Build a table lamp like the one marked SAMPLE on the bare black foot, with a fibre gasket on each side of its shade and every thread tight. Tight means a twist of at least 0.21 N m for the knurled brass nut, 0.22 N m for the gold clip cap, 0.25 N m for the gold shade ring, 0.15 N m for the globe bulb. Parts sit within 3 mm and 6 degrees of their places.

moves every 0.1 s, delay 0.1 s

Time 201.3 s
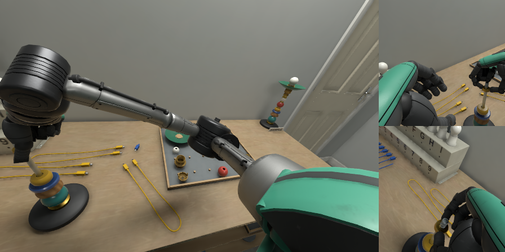C533 R420563301472593476436500577009t518529607i518562608m506544567r490542559l479541554e519554323 L382535279557579522500526403039t515480624i521426625m504426625r488425622l473423609e389554189 E459524

R500535500498500503500
R500536500
R500528500t499501499
R500519500
R500509500
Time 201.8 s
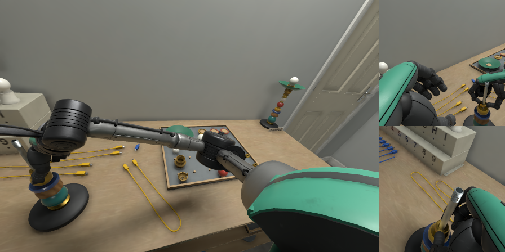C533 R420581300469591474435500576008t518529606i518562608m507543568r490542560l479541554e527565322 L382535279557579522500526403039t515480624i521426625m504426625r488425622l473423609e389554189 E459524

hold
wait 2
Rt500501501i500498501
Rt501497507i498507510m500500501
Rt499481516i496525517m500500503r500499502l501499501
Rt494467516i497537515m500500505r500500502l501499502
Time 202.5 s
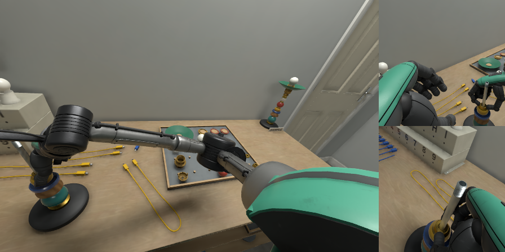C533 R420581300469591474436500576010t518528609i517562611m507543568r490542560l479541554e527565322 L382535279557579522500526403039t515480624i521426625m504426625r488425622l472423609e389554189 E459524

Rt497466509i497539509m500500505r500500502l501498503
Rt500480501i501518499m500500504r500500502
Rt501491499i501508498l500500502
Rt500495499r500500502l500500502
hold
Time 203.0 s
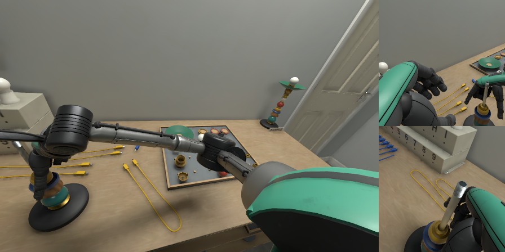C534 R420581300469591474436500576067t516491624i515603624m507543574r490541563l480539558e527565321 L382535279557579522500526403039t515480624i521426625m504426625r488425622l473423609e389554189 E459524

R502499502t500505501i500493502r500499502l500500501e503496502
R512496509t500511501i500489502
R524493517500499500500t500514501i500489501
R537496520500495499500t500512500i500489500
R546500520501492499500t500511500i500490500
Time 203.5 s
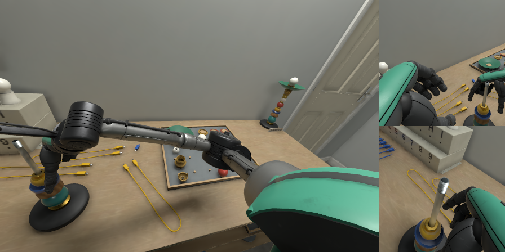C533 R427580305469591474435500576052t515501625i515593626m506543574r490540566l479539559e538564324 L382535279557579522500526403039t515480624i521426625m504426625r488425622l473423609e389554189 E459524

R550504518501491499500t500501500i500499500e561490503
R551507516501490499500t500506500i500495500m500500498r500500499l500500499e564485498
R551508515501489499500t500504500i500497500m499500500r499500500l500500501
R551508515501488499500t500503500i500497500l500500501
R551508515500488499500i500499500m500500501r500500501
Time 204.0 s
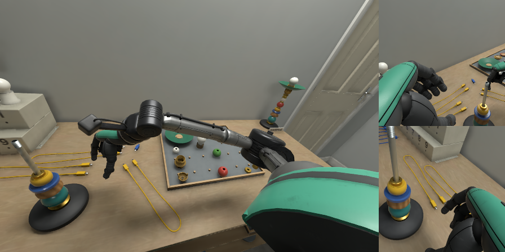C533 R454583314475592471422499563039t515510625i515584626m506543574r490540566l479539559e571556322 L382535279557579522500526403039t515480624i521426625m504426625r488425622l472423609e389554189 E459524

R550508516500488499500t500504500i500495500m500500499r500500499l500500499
R550508516500488499500t500499500i500501500m501500500r501500500l500500499
R551508515499489499500t500504500i500496500m500500499r500500499
R551508515499489500500t500499500i500501500m500500501r500500501
R550508516499489500500l500500501
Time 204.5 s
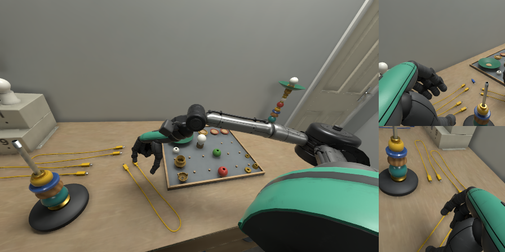C533 R479587321483593467412500547037t515511625i515583626m506543574r490540565l479539559e592540312 L382535279557579522500526403039t515480624i521426625m504426625r488425622l473423609e389554189 E459524

R550508516499489500500
R550508516499488500500e515479479
R550508516499488500500
R550507516499488500500
R551508516498489500500
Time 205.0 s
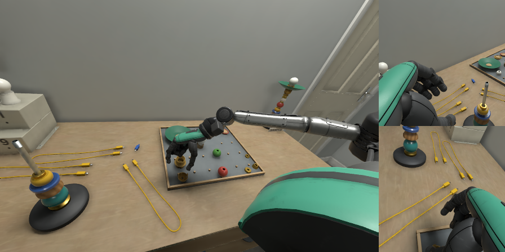C533 R506591330489593464404500528037t515511625i515583626m506543575r490540566l478539560e603525300 L382535279557579522500526403039t515480624i521426625m504426625r488425622l473423609e389554189 E459524

R551508516498489500500
R551509516498488500500
R550510516498488500500
R549512516499489500500
R548514515499489500500
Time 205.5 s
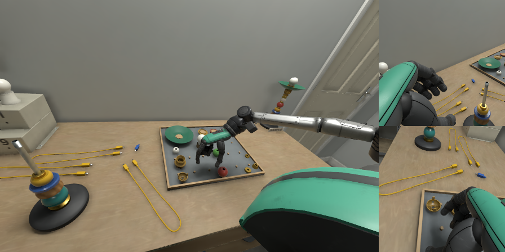C533 R534595338497592461400500508037t515511625i515583626m506543575r490540566l478539560e605523296 L382536279557579522500526403039t515480624i521426625m504426625r488425622l473423609e389554189 E459524

R540515512499491500500
R529514509499493499500
R516509505
hold
hold
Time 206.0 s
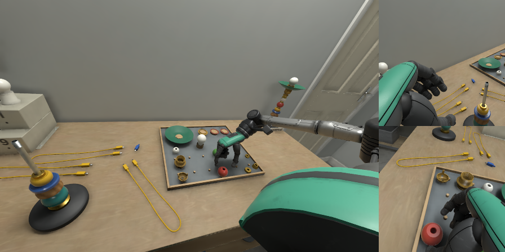C533 R552602344502591459400500495037t515511625i515583626m506543575r490540566l478539560e604526298 L382535279557579522500526403039t515480624i521426625m504426625r488425622l473423609e389554189 E459524

R499500499
hold
hold
R500501500
hold
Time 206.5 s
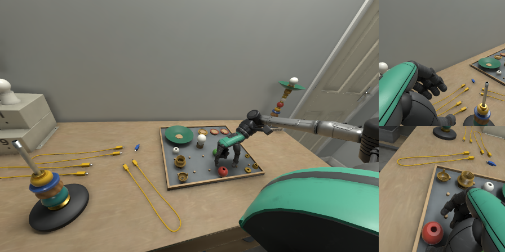C533 R552602343503591459400500494037t515511625i515583626m506543575r490540566l478539560e604526298 L382535279557579522500526403039t515480624i521426625m504426625r488425622l472423609e389554189 E459524

hold
hold
R499510497
R498519495
R498520496
R499515499
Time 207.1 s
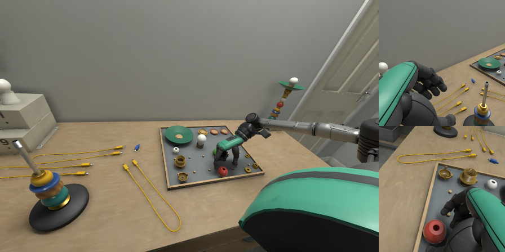C533 R552606342503591459400501494037t515511625i515583626m506543575r490540566l478539560e603527299 L382536279557579522500526403039t515480624i521426625m504426625r488425622l473423609e389554189 E459524

R500508499
hold
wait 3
Rt500502500i500498500
Rt500504500i500496500
hold
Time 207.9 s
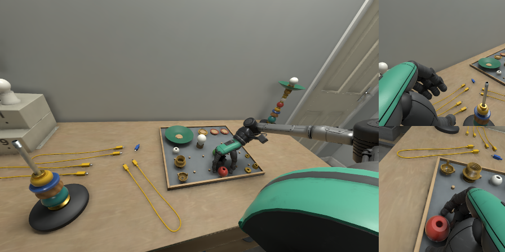C533 R552610342503591459400500494037t515511625i515582626m506543575r490540566l478539560e603528300 L382536279557579522500526403039t515480624i521426625m504426625r488425622l473423609e389554189 E459524

Rt500504500i500495500
Rt500504500i500495500
Rt500504500i500494500
Rt500504500i500494500
Rt500504500i500493500
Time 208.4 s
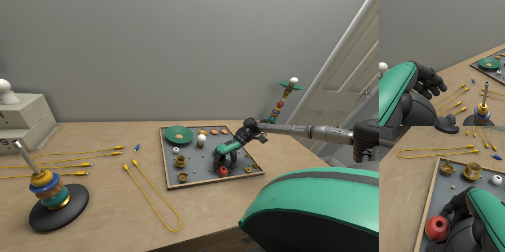C533 R552610342503591459400500494026t515518625i515574626m506543575r490540566l478539560e603528300 L382536279557579522500526403039t515480624i521426625m504426625r488425622l472423609e389554189 E459524

Rt500505500i500493500
Rt500503499i500496499
Rt500508498i501491497m500500498r500500498l501501498
Rt501514497i502486496m500500497r500500497
Rt501516497i502485497m500500497l501500497
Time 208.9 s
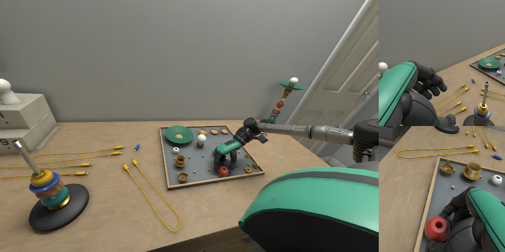C533 R552610342503591459400500494023t515519624i515571626m506543574r490540566l479539560e603528300 L382536279557579522500526403039t515480624i521426625m504426625r488425622l473423609e389554189 E459524

Rm500500497r500500497l501500497
Rm500500497r500500497
Rm500500497r500500497l500500498
Rm500500497r500500497l500500498
hold
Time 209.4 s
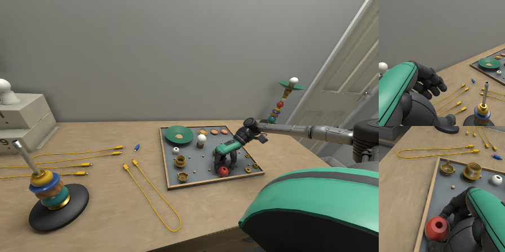C533 R552610342503591459400500494022t515520624i515570626m506543567r490540560l479540554e603528300 L382535279557579522500526403039t515480624i521426625m504426625r488425622l473423609e389554189 E459524

Rm500500497r500501497l500501498
hold
Rm500500497r500501498l500501498
hold
R500498500m500501498r499501499
R500487500
R499473500m500501499r500501499l500501499
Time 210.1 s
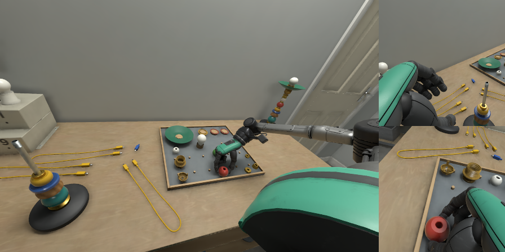C533 R551610342503591459400501494022t515520624i515570626m506544563r490541557l478541552e603528300 L382536279557579522500526403039t515480624i521426625m504426625r488425622l473423609e389554189 E459524

R496459498500501500500
R492449496500502500500
R488446495500502500500t502515497r499501499
R485447495500503500500
R478451493499505500500
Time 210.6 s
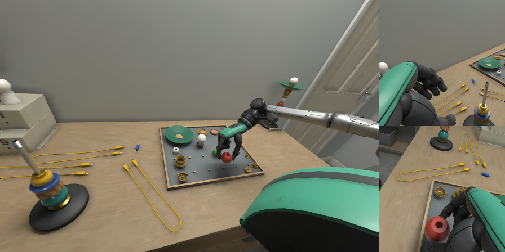C533 R546583340501592460400500498022t516520624i515570626m506545563r490543556l478542551e606520292 L382535279557579522500526403039t515480624i521426625m504426625r488425622l473423609e389554189 E459524

R471457490500506500500
R462466487501508499500
R456473485501509499500
R452481484500510500500
R450487484501511501500
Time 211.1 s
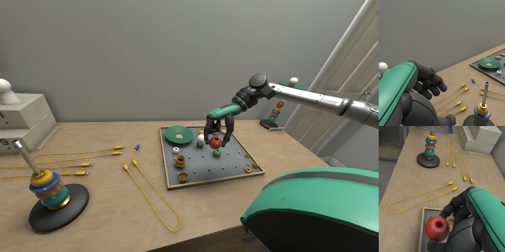C533 R527567335497592461401501511022t516520624i515570626m506545563r489543556l478542551e607518290 L382536279557579522500526403039t515480624i521426625m504426625r488425622l473423609e389554189 E459524

R449490483501511500500
R449490483501511500500
R449490483501511501500
R449491484501511501500
R448491484501511500500
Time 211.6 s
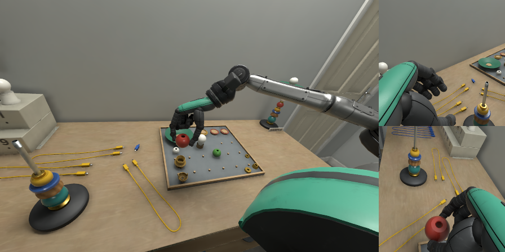C533 R500561326490593464405501530022t516520624i515570626m506545563r489543556l478542551e603521298 L382536279557579522500526403039t515480624i521426625m504426625r488425622l473423609e389554189 E459524

R448491484501511501500
R449490485500512502500
R448489486500512501500
R447489484501512501500
R447489483501512501500
